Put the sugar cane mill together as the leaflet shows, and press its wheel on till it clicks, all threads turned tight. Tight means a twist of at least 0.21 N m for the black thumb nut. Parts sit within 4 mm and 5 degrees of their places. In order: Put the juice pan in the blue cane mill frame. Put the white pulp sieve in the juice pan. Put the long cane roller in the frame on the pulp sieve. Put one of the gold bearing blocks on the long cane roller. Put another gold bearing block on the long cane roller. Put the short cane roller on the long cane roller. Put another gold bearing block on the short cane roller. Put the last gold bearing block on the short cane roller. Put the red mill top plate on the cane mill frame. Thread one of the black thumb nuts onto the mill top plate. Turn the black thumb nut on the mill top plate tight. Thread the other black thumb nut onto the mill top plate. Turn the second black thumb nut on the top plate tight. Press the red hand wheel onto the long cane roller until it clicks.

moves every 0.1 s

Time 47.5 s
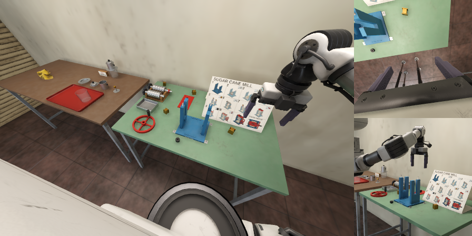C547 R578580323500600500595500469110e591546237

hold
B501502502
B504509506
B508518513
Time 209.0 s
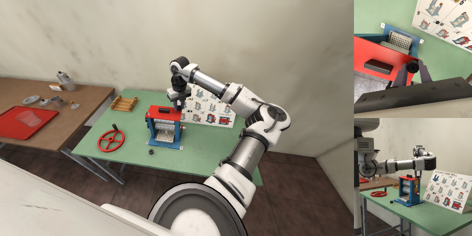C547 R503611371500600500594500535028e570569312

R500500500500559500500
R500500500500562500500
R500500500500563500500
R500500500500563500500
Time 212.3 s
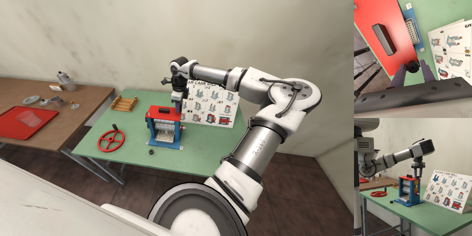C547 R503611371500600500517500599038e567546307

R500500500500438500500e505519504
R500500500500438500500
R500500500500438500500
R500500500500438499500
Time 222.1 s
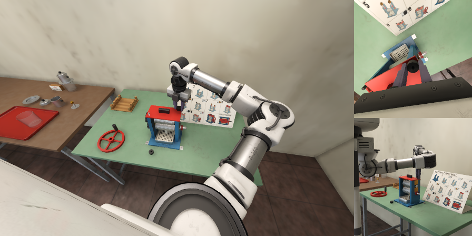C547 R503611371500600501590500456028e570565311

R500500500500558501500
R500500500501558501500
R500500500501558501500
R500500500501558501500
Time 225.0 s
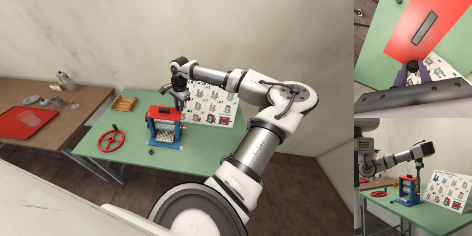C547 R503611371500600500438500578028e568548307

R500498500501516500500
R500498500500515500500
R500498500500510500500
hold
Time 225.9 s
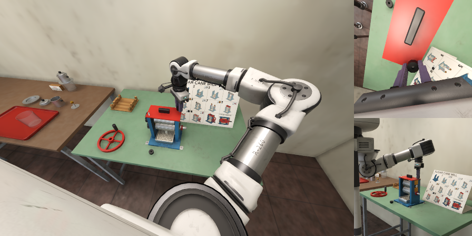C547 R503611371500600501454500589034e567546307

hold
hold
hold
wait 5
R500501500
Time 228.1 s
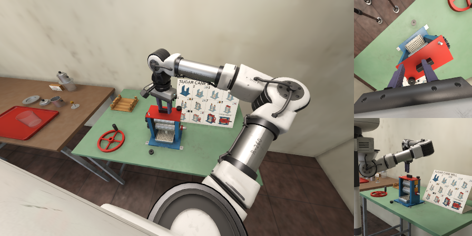C547 R484600353500600501412500547045e564547310

R462516465499459500500
R467527470499458500500
R472536475499458500500e488529520
R477545480500459500500e488533519
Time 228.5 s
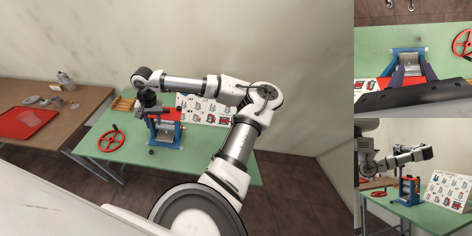C547 R472609342501600500400501497045e559554318

R481550484500460501500
R484554486500461500500
R486555486500462500500
R487553488500465500500
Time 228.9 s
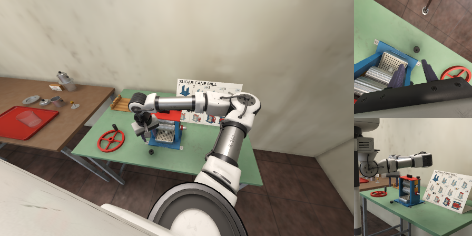C547 R465631336501600500417501445045e554567324

R489549490500471500500
R493539494500481500500
R497528497500491500500
R499515499
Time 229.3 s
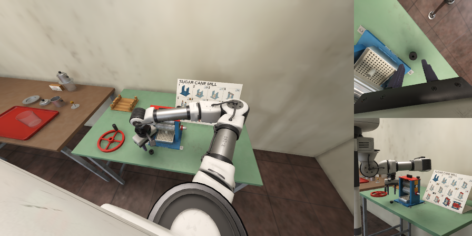C547 R462647333501600500437500423045e551575326

hold
R500500500
hold
hold
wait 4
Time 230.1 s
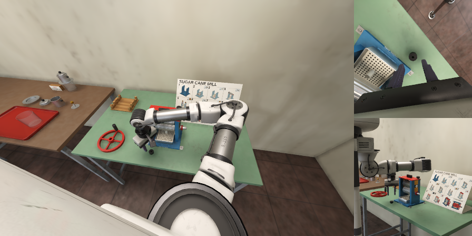C547 R462648333500600500437500423045e551576326

R500502500500492500511
R500504500500483500500
R500506500500475500500
R500507500500471500500
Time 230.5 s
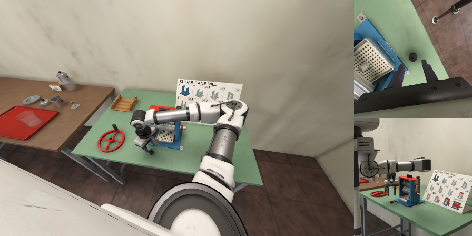C547 R462650333500600500458500409049e551576326

R500508500500469500500
R500508500499468500500e500504501
R500508500499468500500e500504501
R500507500500468500500e500502501
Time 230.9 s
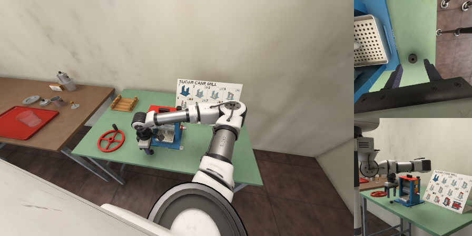C547 R462653333500600500501500400056e550577327

R501507500500469500500
R501507500500468500500
R500508501500468500500
R500508500500468500500
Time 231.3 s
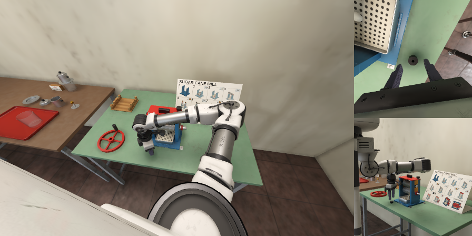C547 R462656333500600500545500410056e550577327

R500507500500469500500
R500507500500470500500
R500509500500476500500
R500512500500483500500
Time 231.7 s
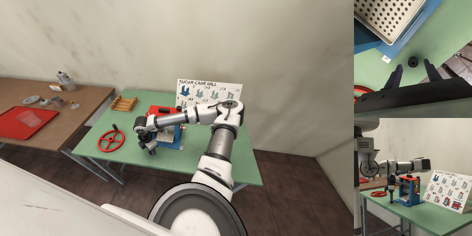C547 R462660333500600500574500433056e549577327

R500517500500491500500
R500519500500497500460
R500514499500500500460
R500505500500501500460
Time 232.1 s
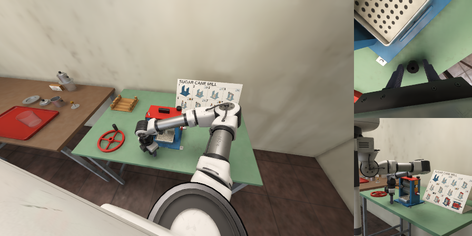C547 R462666333500600500578500437043e548580328

R500500500500500500460
R500500500500500500464
R500500500
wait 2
R500489500
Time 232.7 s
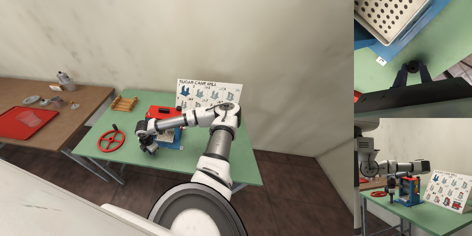C547 R462666333500600500578500437028e548580328

R500478500500499500500
R500466502500494500500
R500460503500488500500e504479497
R500453505500480500500e504478496
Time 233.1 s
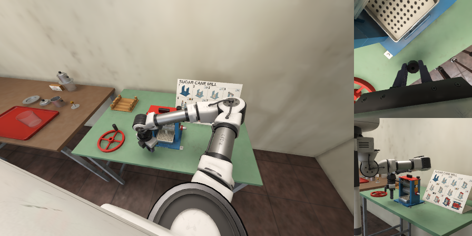C547 R462654334500600500583500443028e550573327

R500448507500473500500
R501445509500468500500
R501445509499467500500
R500445509499467499500
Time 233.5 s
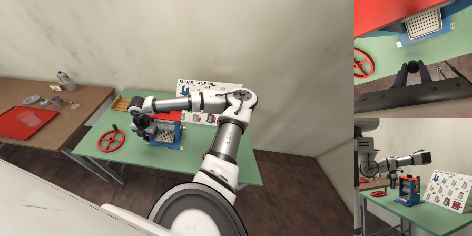C547 R462632337500600500598500482028e552563325

R500446509500467499500
R500448512500466500500
R500451517500465500500
R500459526500464500500
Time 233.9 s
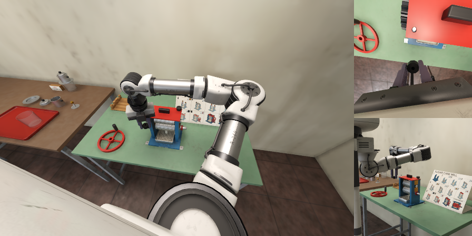C547 R462611342500600500596500529028e551555323

R500468533500463500500
R501479537500466500500
R501488537500471499500
R500496531501479499500
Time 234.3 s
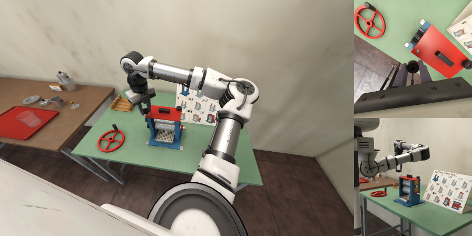C547 R462601356500600500573500569028e547556326

R500499522501486500500
R500500512501493500500
hold
hold
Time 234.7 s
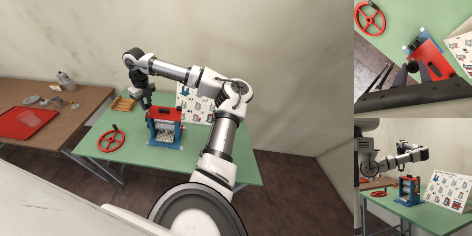C547 R462600362500600500563500578028e545557327

hold
hold
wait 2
R501507499499500500500
R502514498499499500500
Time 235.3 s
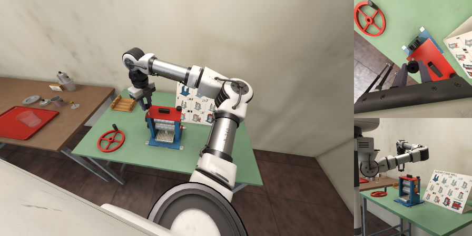C547 R462601362500600501563499578028e545557327

R502518499
R501515500
R500509499
hold
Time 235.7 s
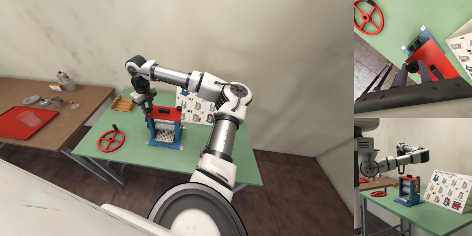C547 R463607361500600500562500578028e546560327

hold
hold
R500500501
R501501501
R501502501
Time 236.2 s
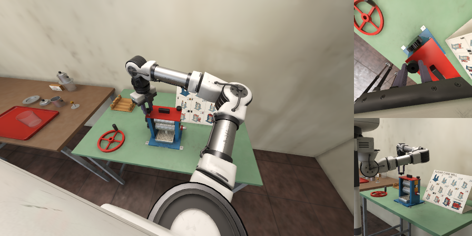C547 R463607361500600500563500578028e546560327

R500503501
R500504500
R500506500
R500500501
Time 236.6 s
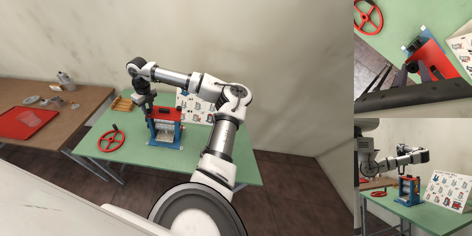C547 R463609361500600500562500578028e546561327

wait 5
R500500501
R500501501
hold
R501502501
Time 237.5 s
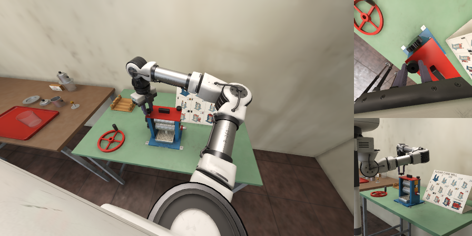C547 R463608361500600499562500578028e546561328

hold
hold
R500500500
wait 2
R499500500
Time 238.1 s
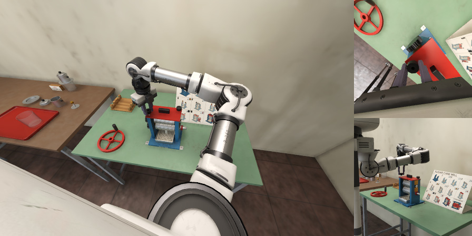C547 R463608361500600500562500578028e546561327

hold
R499500501
hold
R500500502
R501500502
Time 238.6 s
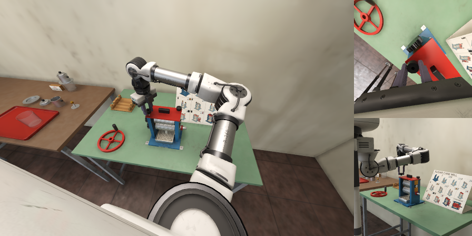C547 R463609361500600499562500578028e546561328

hold
R501500501
R500500501
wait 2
R500501501
R500504501
R500506501
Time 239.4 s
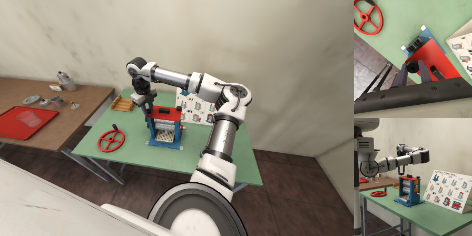C547 R463609361500600499562500578028e546561328

R500507501
R500507501
R500507501
R500500501
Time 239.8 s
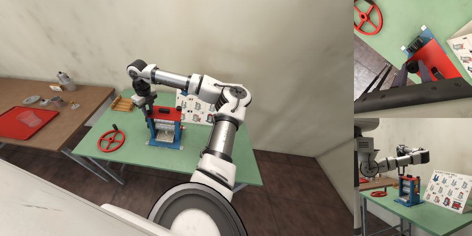C547 R463611362500600500562500578028e546562328

hold
hold
hold
hold
hold
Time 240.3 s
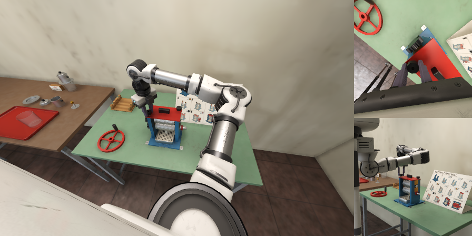C547 R463611361500600499562500578028e546562328

R500500501500524500500
R501500501500548500500
R501500501501562500500
R501500501501563500500
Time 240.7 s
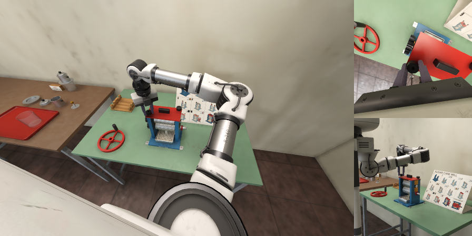C547 R463611361500600500593500537028e546559327

R501500501501563500500
R501500501500562500500
R501500501501562500500
R501500501501563499500
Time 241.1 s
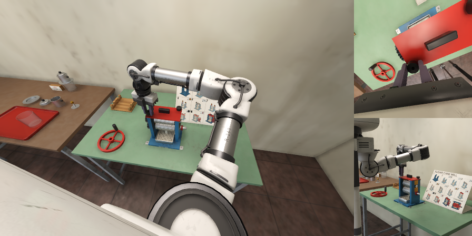C547 R463611361500600500589500454028e546554326

R501500501500563499500
R501500501500563499500
R500500501500563499500
R500500501500563499500e499496499
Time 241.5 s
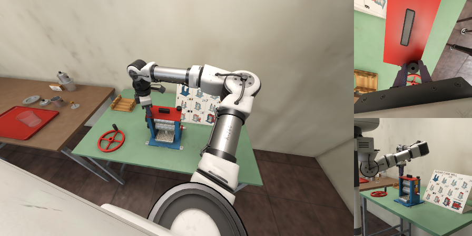C547 R463611361500600499522499402028e545549324

R500500501500563499500
R500500501500563499500e500497499
R500499501501562499500e500502501
R500499501501562499500
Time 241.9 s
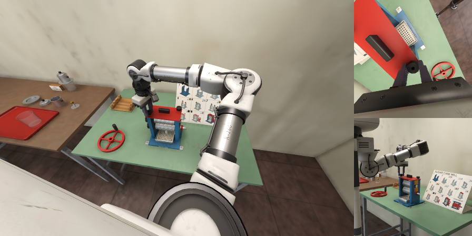C547 R463611361500600499440500420028e545548324

R500499501500563500500e500500500
R500499501501563499500e500500500
R500499501500563499500
R500499501500563499500e500500500
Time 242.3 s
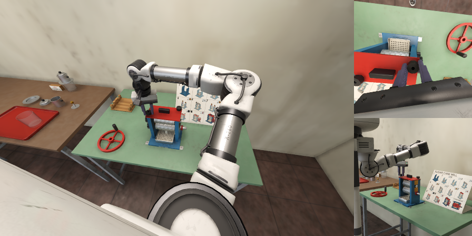C547 R463611361500600499400500493028e545548324

R500499501501563499500
R500499501500562499500e499498500
R500499501500562499500e499501501
R500499502500562499500
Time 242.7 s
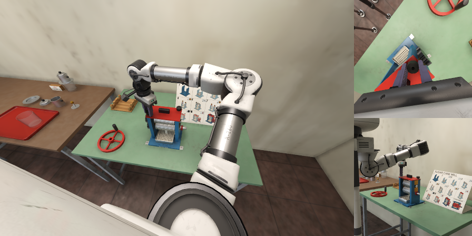C547 R463611361500600499430500572028e546548324

R500499502500563499500e497491498
R500499502500559499510
R500499502500539499500
hold
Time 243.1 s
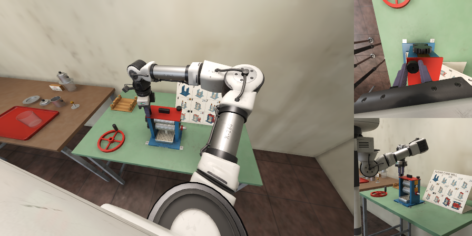C547 R463611361500600500498500600031e545544323

hold
R500500499500500500500
hold
hold
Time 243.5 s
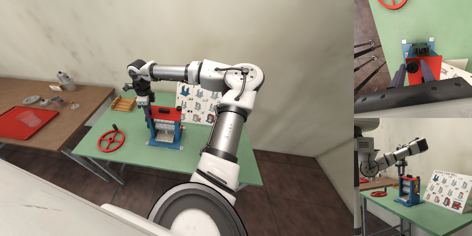C547 R463611361500600500500500600038e544544323

hold
R500500500500476500500
R501500500500452500500
R501500500500439500500
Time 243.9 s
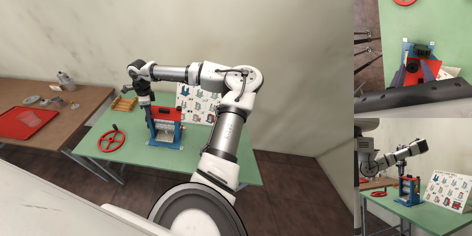C547 R463611361500600500480500598038e545546323

R500500500500438500500
R499500500500437500500
R499500500500437500500
R500500500500438500500e501518505
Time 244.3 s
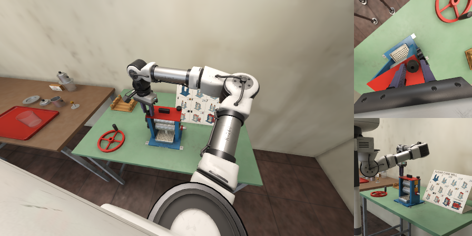C547 R463611361500600500407500538038e546552325

R500500500500438500500
R501501500500438500500
R500500500500438500500
R500500500500438500500
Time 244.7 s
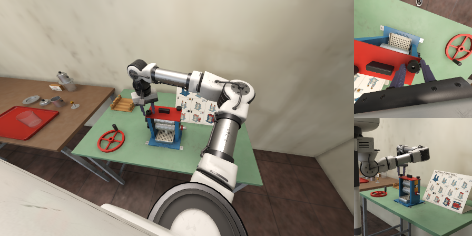C547 R463611361500600500411500454038e546558327

R500500500500437500500
R500501500500437500500
R500500500500438500500
R500500500500438500500
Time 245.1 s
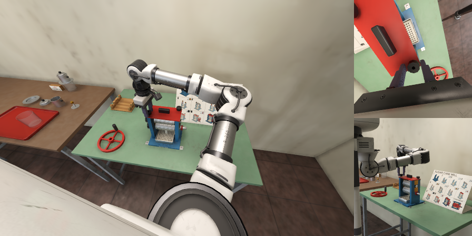C547 R463611361500600500478500402038e546562327

R500500500500438500500e500512502
R500500500500438500500
R500500500499438500500
R500500500499437500500
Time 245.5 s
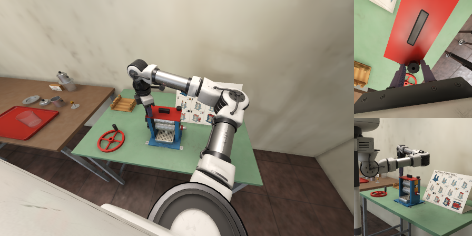C547 R463610361500600500560500420038e546566328

R500500500500437500500e501496499
R500500500500438500500
R500500500500438500500
R500500500500438500500
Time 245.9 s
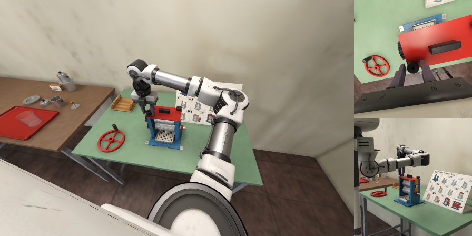C547 R463611361500600500600500494038e546566328

R500500500500437500500
R500500500500437500500
R500500500500442500462
R500500500500462500500
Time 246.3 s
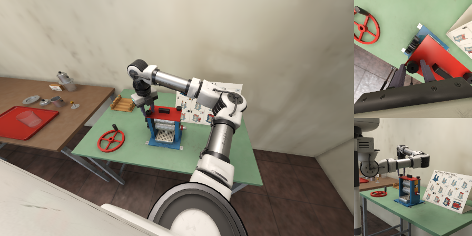C547 R463611362500600500576500565038e546569329

R500500500500484500500
hold
hold
hold
R501500501500504500500
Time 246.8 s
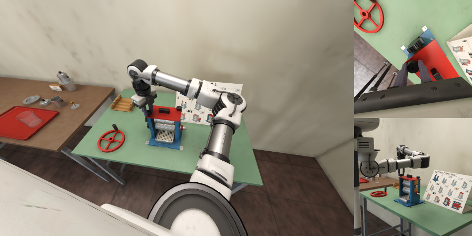C547 R463611361500600500559500581027e546569329

R501500501500525500500
R501500501500547500500
R501500501500560500500
R501500501500563500500
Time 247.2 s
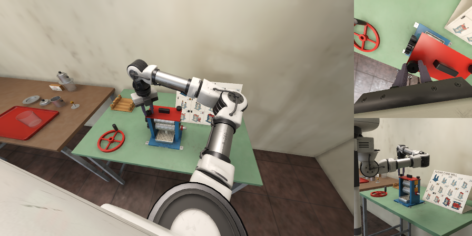C547 R463611361500600500591500541027e546567328

R500500501500564500500
R500500501500564500500
R500500501500564500500
R500500501500564500500
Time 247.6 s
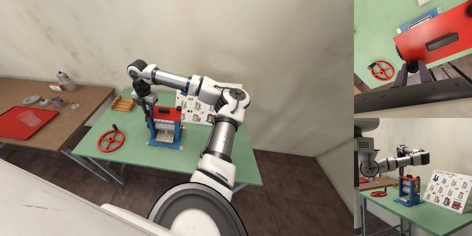C547 R463611361500600500590500457027e546563328

R500500501500564500500
R500500501500564500500
R500500501500563500500e500491498
R500500501500563500500
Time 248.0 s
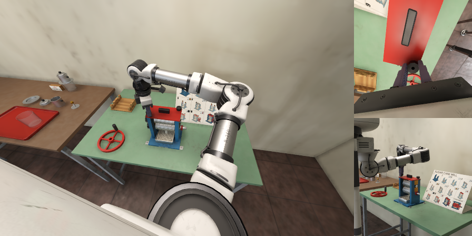C547 R463611361500600500525500403027e547559327

R500500501500564500500
R500500501500564500500
R500499501500564499500
R500499501500564499500
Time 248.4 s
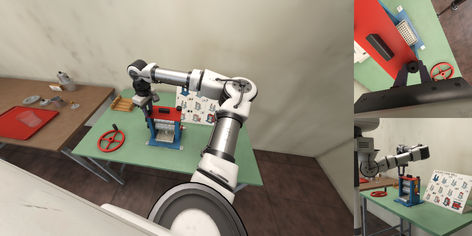C547 R463611361500600499442500418027e546554326

R500499502500564500500
R500499502501563500500
R500499502501563499500
R500499502501564500500e499493498
